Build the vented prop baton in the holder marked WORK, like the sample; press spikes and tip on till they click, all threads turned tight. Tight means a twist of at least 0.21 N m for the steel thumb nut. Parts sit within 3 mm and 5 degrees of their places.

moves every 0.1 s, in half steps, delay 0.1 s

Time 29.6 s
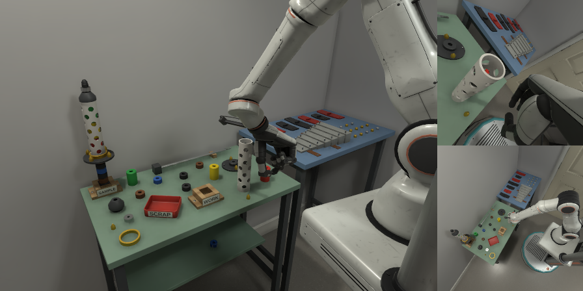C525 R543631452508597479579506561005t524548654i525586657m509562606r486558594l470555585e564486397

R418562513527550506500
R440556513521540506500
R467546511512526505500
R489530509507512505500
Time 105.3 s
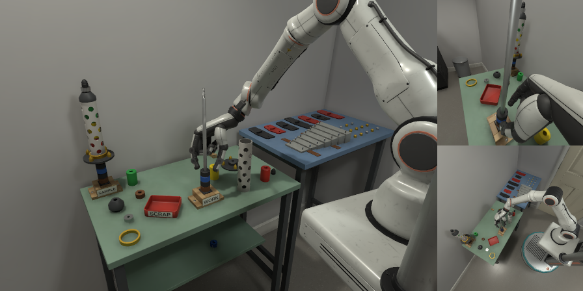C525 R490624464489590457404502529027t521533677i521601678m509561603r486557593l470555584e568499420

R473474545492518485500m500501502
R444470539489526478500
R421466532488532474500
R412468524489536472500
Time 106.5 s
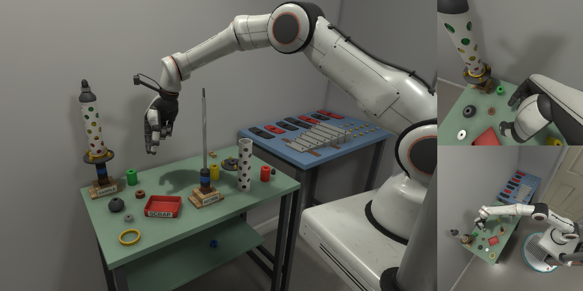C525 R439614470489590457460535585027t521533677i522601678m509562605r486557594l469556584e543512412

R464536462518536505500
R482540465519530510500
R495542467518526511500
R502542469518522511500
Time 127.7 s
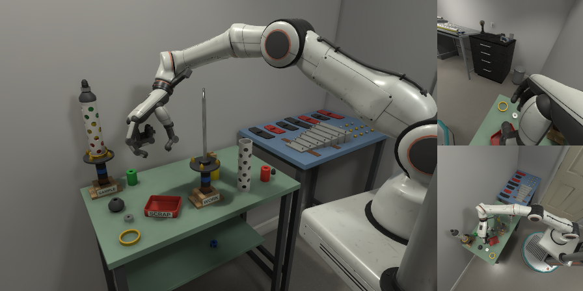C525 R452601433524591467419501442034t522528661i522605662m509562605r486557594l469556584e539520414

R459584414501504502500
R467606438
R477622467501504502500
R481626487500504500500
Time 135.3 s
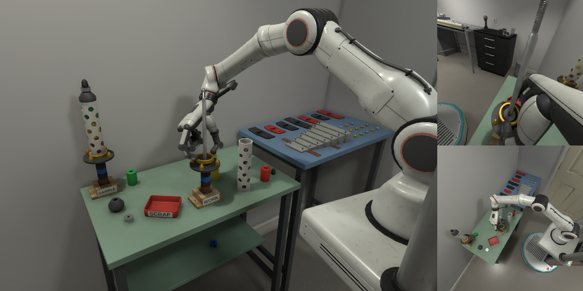C525 R489615457525591466417502444031t522531658i523603659m509564589r485561580l469559573e555515426

Rt500503499i500497499
R502498499t500499501i500501501l500500501
R502492499t497500502i499502503l500500501
R502490499t499497505i499503505l501500500
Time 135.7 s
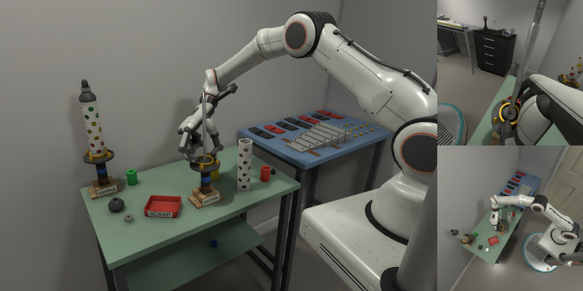C525 R488617457524591466417501444032t522531659i523603659m509564589r485561580l469559573e554517427

Rt498497505i499502505m500499504r500499502l501499502
Rm500498509r500500505l501497506
Rm500497511r500499506l500498505
Rm500499510r500499504l502496505
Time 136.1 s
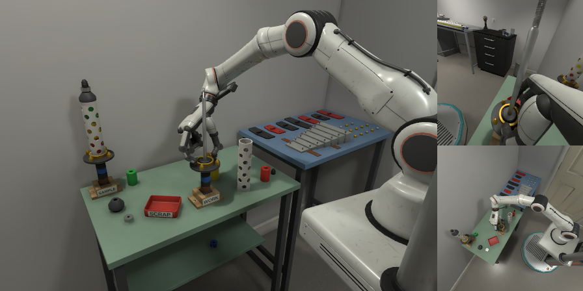C525 R488616457524591466417501444035t520528664i521606665m509562595r485560583l469557577e555516426

Rt502499500m500500507r501496506l502498504
Rm500501505l501498504
Rr500499506
Rr500500503l500500502
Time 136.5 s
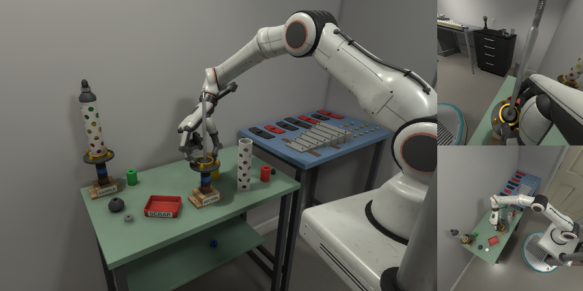C525 R488616457524591466417501444036t521527664i521606665m509561604r486557590l470554582e555516426

Rr500500503l501501502
hold
Rr500500501
R503494500
R500480503
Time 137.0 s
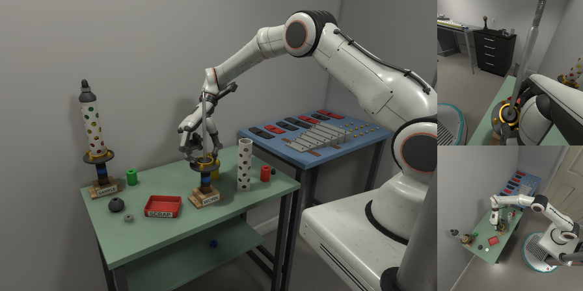C525 R488616457524591466417501444036t522527664i521606665m509562605r486557594l470555584e555516426

R497464508
R486456526
R476458542
R481466533
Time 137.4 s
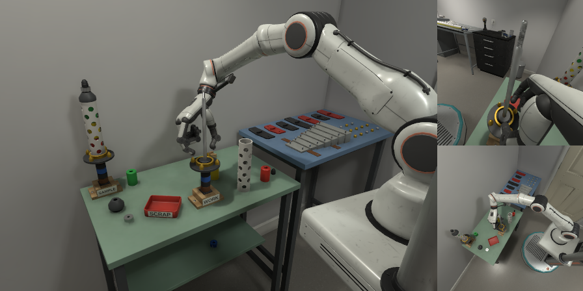C525 R486608462524591466417501444036t522527664i521606665m509562605r486557594l470555584e554517427

R492470512
R500480500
R502492499
hold
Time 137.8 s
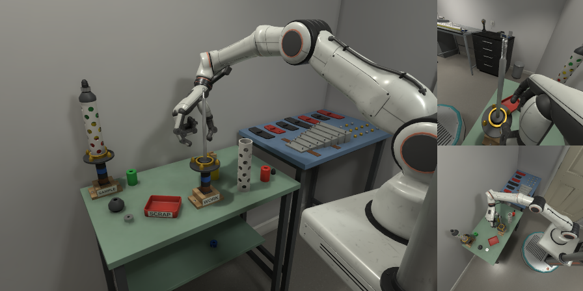C525 R484604465524591466417501444036t522527664i521606665m509562605r486557594l470555584e553521428

hold
hold
Rt500496503i499506505
Rt502484510i499519512
Rt498471512i500528512
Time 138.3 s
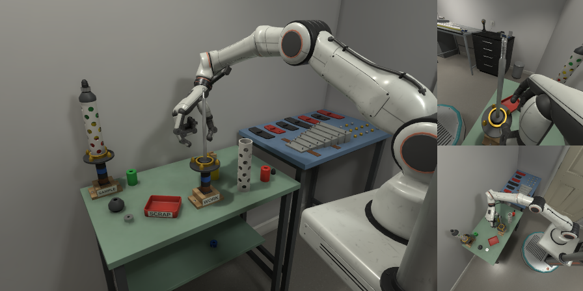C525 R484604465524591466417501444040t522524666i521610668m509562605r486557594l470555584e553522429

Rt499468508i501530506
Rt496475502
Rt504487499i501512498
Rt501493499i500506499
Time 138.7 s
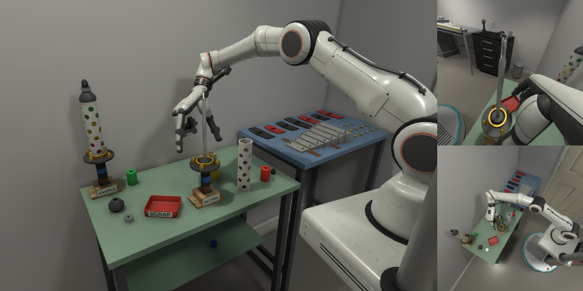C525 R484604465524591466417501444093t520488676i521643677m509562605r486557594l470555584e553522429

hold
R504498499t499506501i500494501
R515500511500504500500t499513502i500486502
R529502527500508500500t500516501i500483501
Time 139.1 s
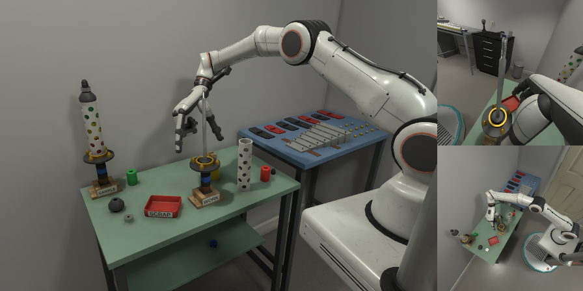C525 R484604465524591466417501444093t522488676i521644677m509562605r486557594l470555584e553522429

R553508552501516502500t500512500i500486500
R576514572501522502500t500510500i500488500
R594520580498526501500t500511500i500487500
R600526577498526501500t500512500i500487500
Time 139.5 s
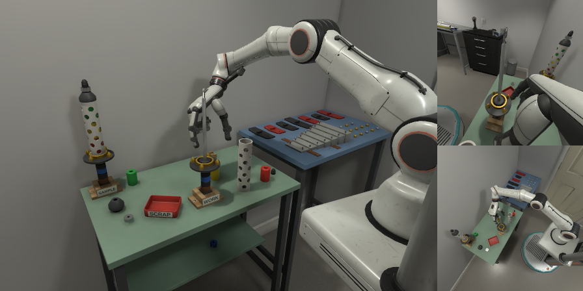C525 R496606477519591463410501456067t522505677i521625678m509562605r486557594l470555584e560521433

R607536561501524502500t500511500i500488500
R611546539503522500500t500510500i500488500
R617554525503522500500t500510500i500488500
R619556518503522500500t500510500i500495500
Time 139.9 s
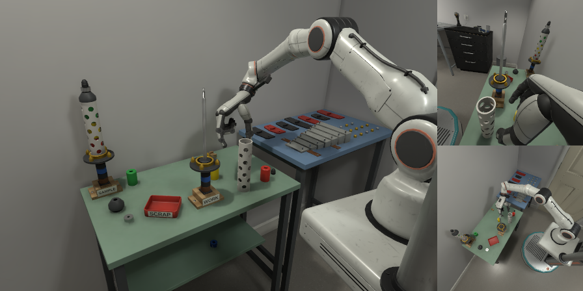C525 R519615490511591460404500473046t522518677i521609678m509562605r486557594l470555584e573520438

R617552515502520499500t500510500i500495500
R615548516502518499500t500499500i500498500
R597546513500516500500t500503499i500492499m500500498r500501498l500501499
R576546508500514500500t500503500i500499500m500500501r499500500l500500501
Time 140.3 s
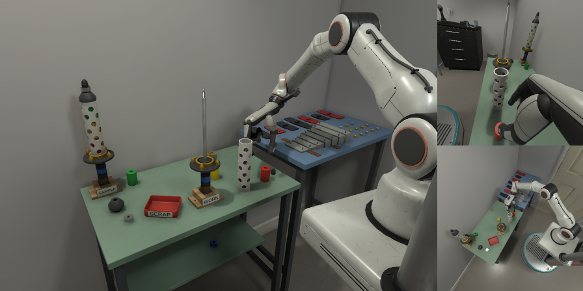C525 R543627494504591459401500489035t522526677i522603678m509562605r486557594l470555584e586517441

R542540503502508499500t500506500i500497500m500501500l500501500
R514532495t500501500i500502500m500500502r500500501l500500501
R498518494502500499500t500501500i500501500
hold
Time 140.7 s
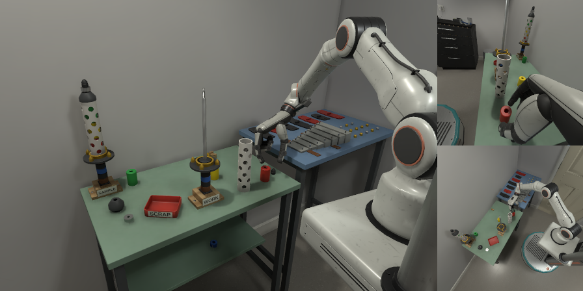C525 R551635494502591459400499494030t522530677i522601678m509562605r486557594l470556584e592520443

Rt500501500
hold
hold
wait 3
R493504495
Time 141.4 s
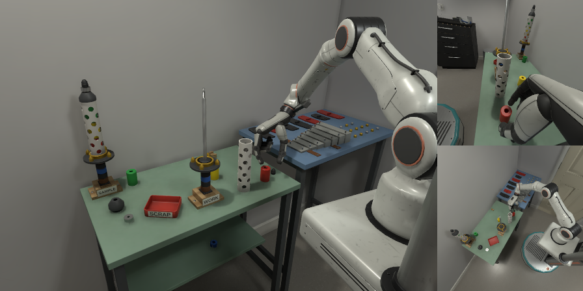C525 R551636494502591459400500494030t521530677i522602678m509561606r486557594l470556585e592520443

R485514492
R481524490
R484530490t500503500i500498500
R489526494t500505500i500496500
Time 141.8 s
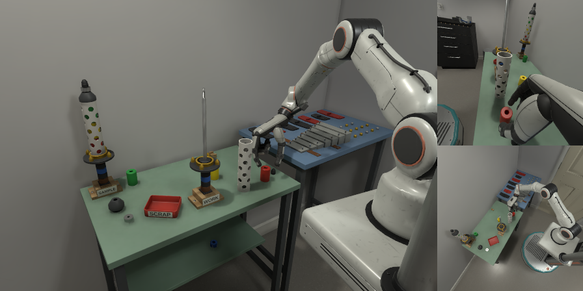C525 R548639493502591459400500494030t521530677i522602678m509561606r486557594l470556585e591521443

R496520495
R500512497t500504500i500496500
Rt499504500i499496500
R502500499i499496500
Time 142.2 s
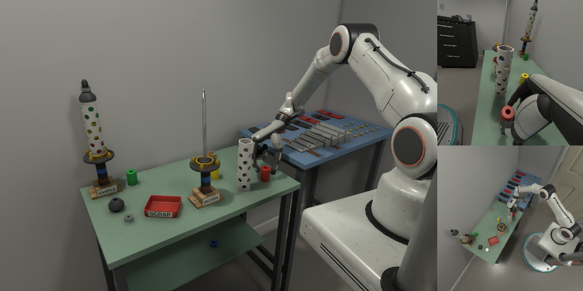C525 R546644492502591459400500494023t522535677i522598678m509561606r486557594l470556585e590524444

Rt500504500i500496500
Rt500504500i500495500
Rt500502499i500497499m500500499
R499496498t501507498i501492498m500500496r500500497l501500498
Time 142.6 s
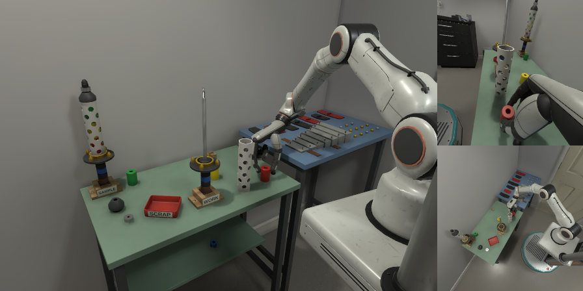C525 R546644492502591459400500494019t521538677i522595678m509561606r486557594l470556585e590524444

R499480498t501513496i501487496m500499495r500500496l501501496
R499460498t502515497i502487497m500500495r500500496
R493442501t501514497i502487497m500500495r500500496l501501496
R482432500m500500495r500500496l501501497
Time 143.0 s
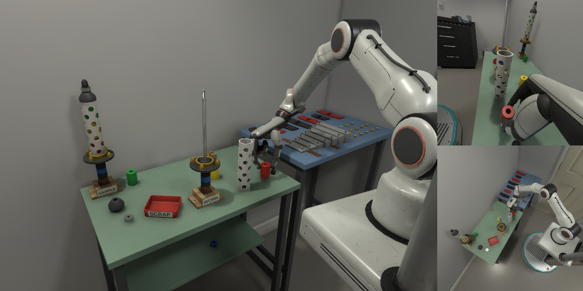C525 R546639492502591459400500494017t522540676i522594678m509561600r486557590l470557581e590521443

R460416503m500500496r500500496l501501497
R440402505m500500496r500501496l500501497
R427396505500500500500m500500496r500501496l500500497
R429396504m500500496r499501496l500500497
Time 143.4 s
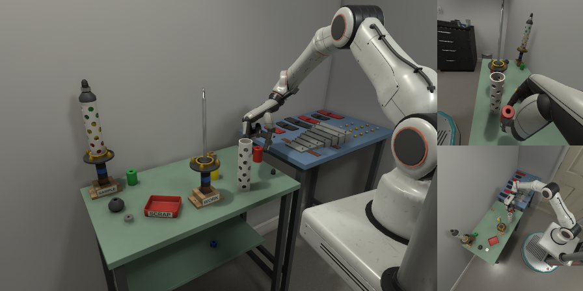C525 R536620493502592460400500494017t522540676i522594678m509561595r486558585l470558577e587513438

R431392500m500501496r499501496l500501497
R435390493
R440386483
R451386474m500502498r500502499l500501499
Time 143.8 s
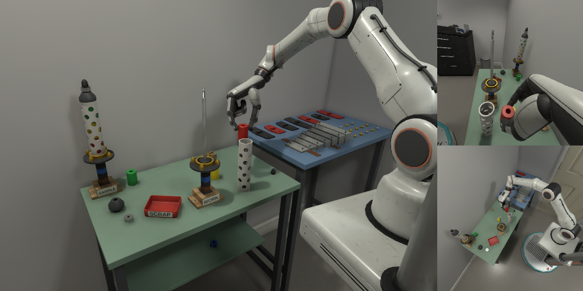C525 R521597493502592460400500494017t522540676i522594678m509562590r486559581l469559573e581507432

R460386463
R468386454
R468386445r499502499
R466390440
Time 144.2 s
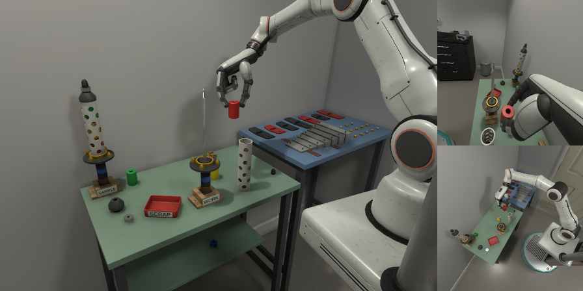C525 R512572484502592460400500494018t522540676i522594678m509564589r486560580l469560573e580497423

R457398439
R447402437
R440412438
R436418439
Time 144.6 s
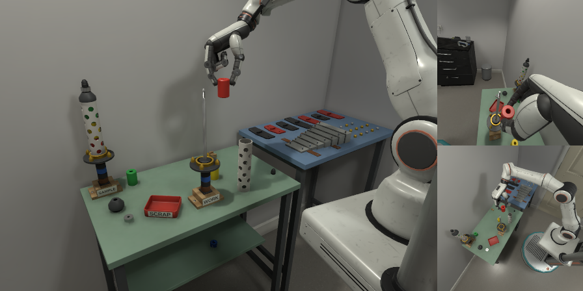C525 R502551471502592460400500494018t522540676i522594678m509564589r485561580l469560573e579488412

R441434445
R452454454498502501500
R468480470
R481498482
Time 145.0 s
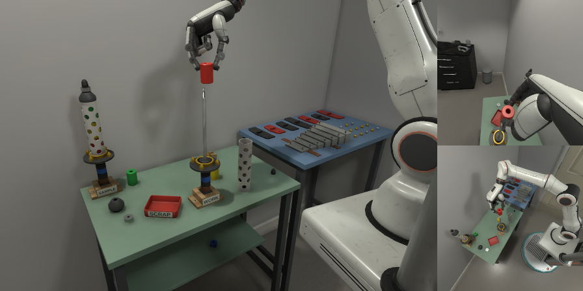C525 R490538460502591460400500495018t522540676i522594678m509564589r485561580l469560573e576485405

R495506494
hold
hold
hold
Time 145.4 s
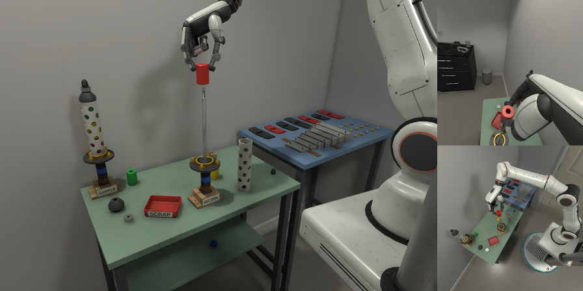C525 R488539459502591459400500495018t522540676i522594678m509564589r485561580l469560573e575485404

hold
hold
hold
R504498499
hold
hold
R503498497
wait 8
R502516499
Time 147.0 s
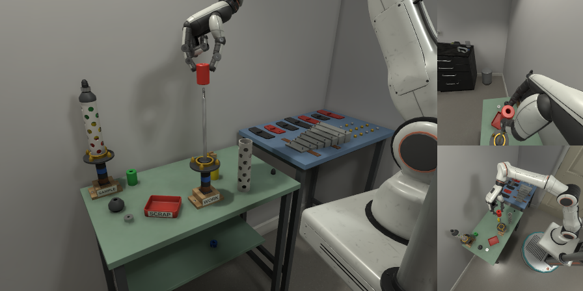C525 R488539459502591459400500495018t522540676i522594678m509564589r485561580l469560573e576485404

R502536499
R502552499
R504560499
R504574499
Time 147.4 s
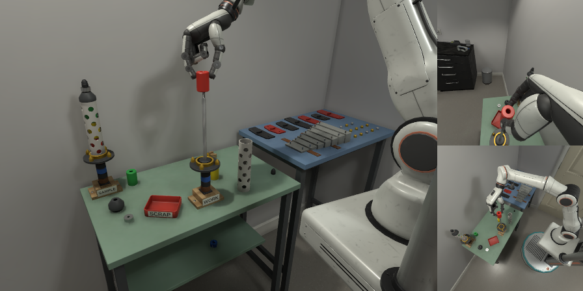C525 R488546459502591459400500495018t522540676i522594678m509564589r485561580l469560573e575485404

R503590500
R502608499
R503622497
R504630499
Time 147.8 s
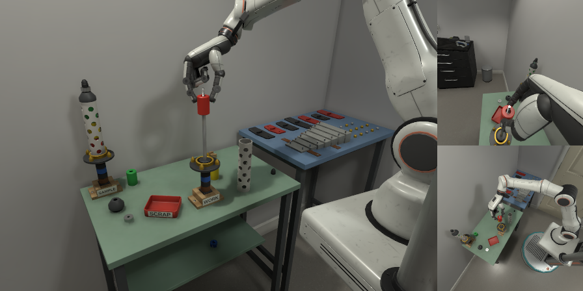C525 R488566459502591459400500495018t522540676i522594678m509564589r485561580l469560573e574487407

R504626499
R504606499
R504580499
R503556500
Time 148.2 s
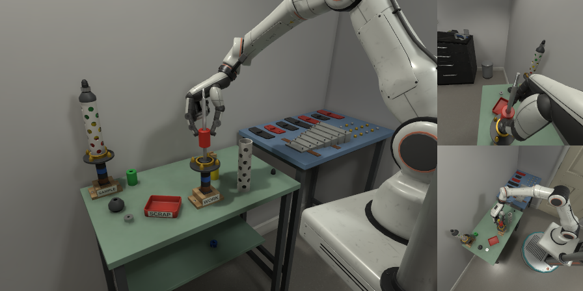C525 R488593459502591458400500495018t522540676i522594678m509564589r485561580l469560573e570492413

R502538499t501510498i501490498
R502518499t500503499i500497499
R502506499t500499500i500501500
Rt500499500i500501500
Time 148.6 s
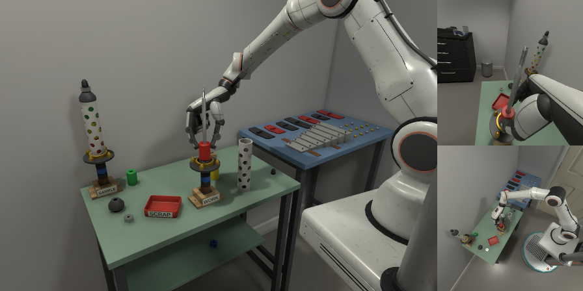C525 R488603459502591459400500495019t522539676i522594678m509564589r485561580l469560573e568495416

Rt500498500i500502500
Rt500498500i500502500
Rt500494500i500506500m500499503r500499502l500499502
Rt500494500i500505500m500499508r500500505l500500504
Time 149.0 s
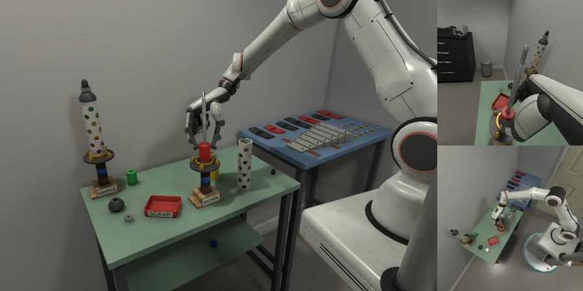C525 R488603459502591459400500495022t521537676i522596678m509564589r485561580l469560573e568495416

Rm500499508r500497508l501498505
R503498500m500500509r500499504l502497508
R502492514m499500508r501496506l502496505
R502488533m499499507r500498506l500499503
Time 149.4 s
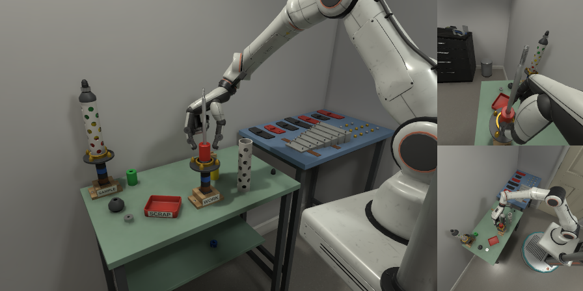C525 R488603459502591459400500495030t521531676i522601678m509563597r485559587l469558578e568495416

R504490553m500500503r500499506l500500503
R509500564m500500502r500500503l500500503
R521530572i499500500m500500502r500500502
R534562572r500500501
